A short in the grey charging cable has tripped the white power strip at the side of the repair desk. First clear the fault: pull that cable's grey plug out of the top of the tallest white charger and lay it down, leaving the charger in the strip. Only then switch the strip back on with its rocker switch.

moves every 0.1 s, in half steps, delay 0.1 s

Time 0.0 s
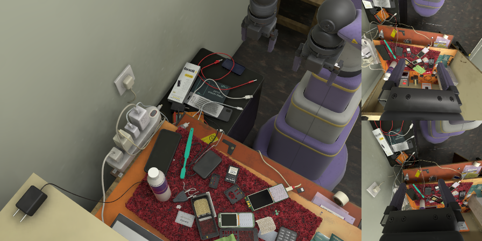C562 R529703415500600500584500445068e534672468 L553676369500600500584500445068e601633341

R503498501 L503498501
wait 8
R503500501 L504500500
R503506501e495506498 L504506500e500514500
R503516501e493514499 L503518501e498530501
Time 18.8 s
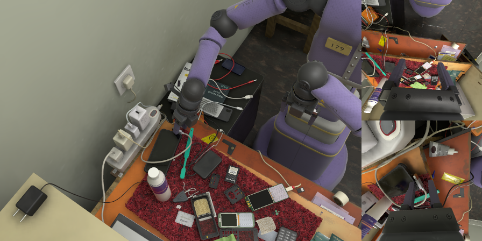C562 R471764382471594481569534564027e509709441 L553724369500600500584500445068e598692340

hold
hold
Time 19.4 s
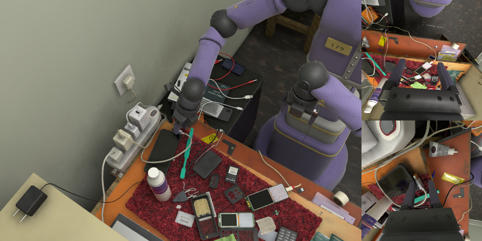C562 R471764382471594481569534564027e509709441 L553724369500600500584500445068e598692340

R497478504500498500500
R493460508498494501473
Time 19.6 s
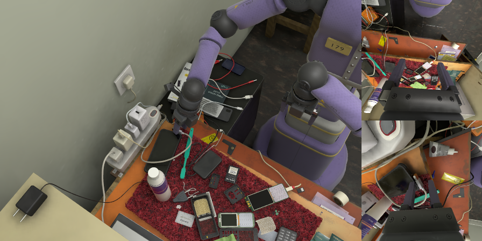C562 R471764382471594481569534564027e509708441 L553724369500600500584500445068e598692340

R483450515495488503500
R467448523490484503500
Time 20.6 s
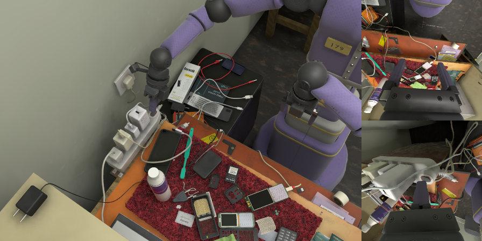C562 R449757396475588461548547574000e506702447 L553724369500600500584500445068e598692340

R505514502
R505516502
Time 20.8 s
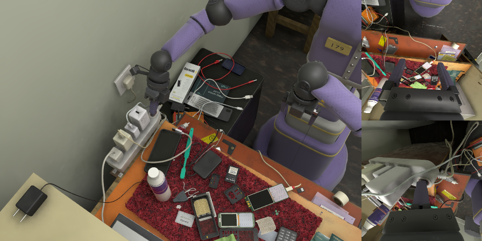C562 R450759396475588460547547574000e506703446 L553724369500600500584500445068e598692340

hold
hold
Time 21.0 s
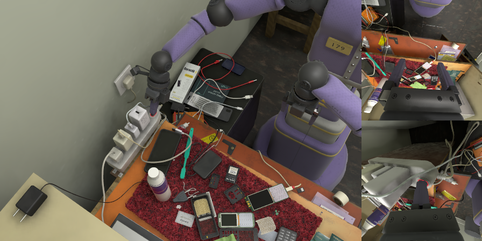C562 R449759396474588460547548574000e506703446 L553724369500600500584500445068e598692340

hold
hold
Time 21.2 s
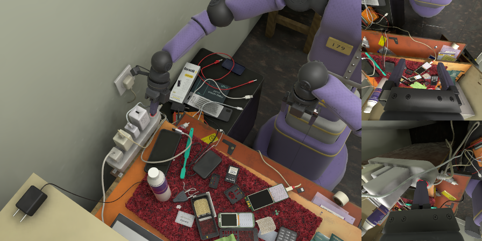C562 R449759396474588460547548574000e506703446 L553724369500600500584500445068e598692340

hold
hold
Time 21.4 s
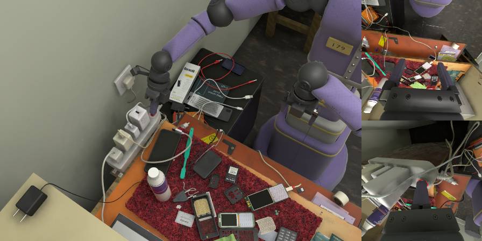C562 R449759396474588460547548574000e506703446 L553724369500600500584500445068e598692340

hold
hold
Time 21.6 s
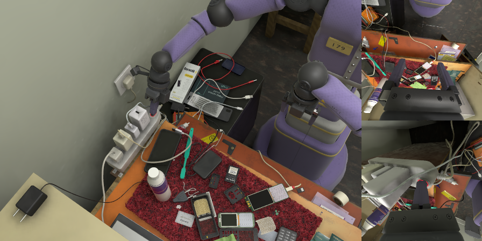C562 R449759396474588460547548574000e506703446 L553724369500600500584500445068e598692340

hold
hold
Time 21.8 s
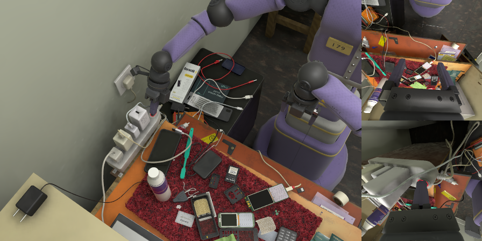C562 R449759396474588460547548574000e506703446 L553724369500600500584500445068e598692340

hold
hold
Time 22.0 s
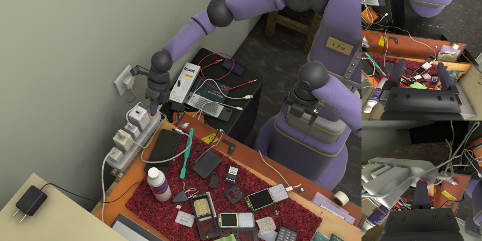C562 R449759396474588460547548574000e506703446 L553724369500600500584500445068e598692340

R505508502
R505492502
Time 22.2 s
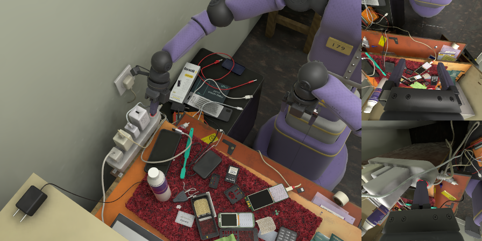C562 R449759396474588460547548574000e506703446 L553724369500600500584500445068e598692340

R506470504502500499540
R511440513500500500540
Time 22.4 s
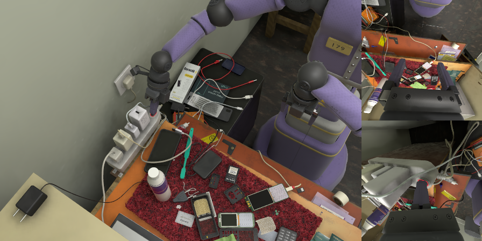C562 R449758396475588460548547574000e506701448 L553724369500600500584500445068e598692340

R519420526500500500540
R527414536500500500540
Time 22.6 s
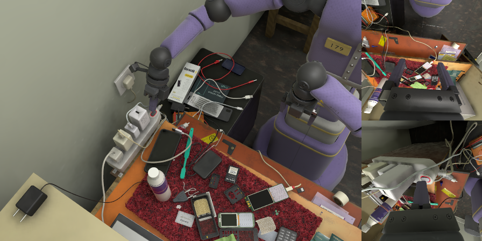C562 R450753397475588460548547574002e505699450 L553724369500600500584500445068e598692340

R527418538500500500540
R525434532500500500537
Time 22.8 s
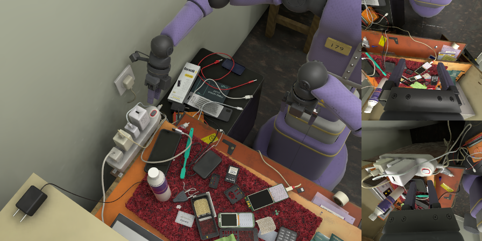C562 R452744400474588461548547574031e505691457 L553724369500600500584500445068e598692340

R520452523
R513472514
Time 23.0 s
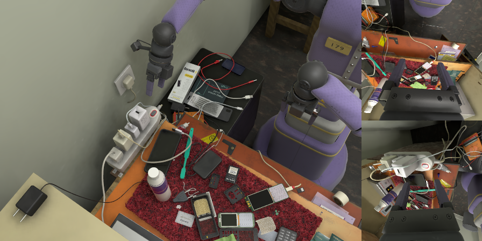C562 R454737404474588461548547574059e505680462 L553724370500600500584500445068e598692340

hold
hold
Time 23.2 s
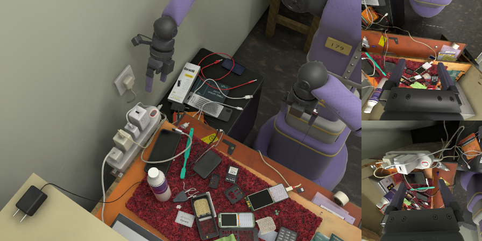C562 R455734405474588461548547574068e504671462 L553724369500600500584500445068e598692340

R506498504
hold
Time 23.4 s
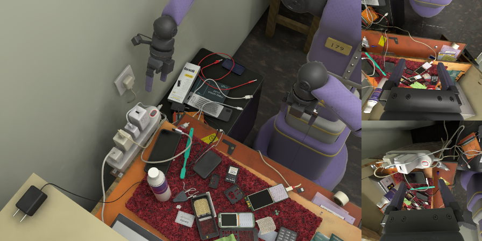C562 R455733405474588461548547574068e505671462 L553724369500600500584500445068e598692340

hold
hold
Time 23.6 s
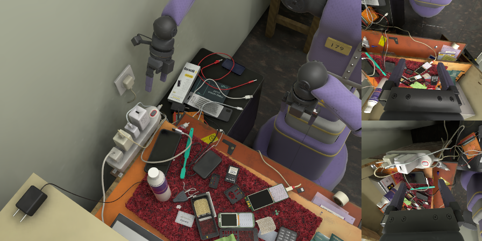C562 R455733405474588461548547574068e504671462 L553724369500600500584500445068e598692340

hold
R509496505
R510496506
